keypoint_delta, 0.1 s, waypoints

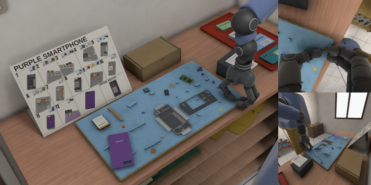R 316 1010 998, -1 100 0, 79 1 -61, 15, tips 0 -19 159, 15 18 160, -15 18 160. Camera 1034, -5 68 73, 100 8 0

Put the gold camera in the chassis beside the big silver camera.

R500500500508500494492500506t500504499i500496500m500495500
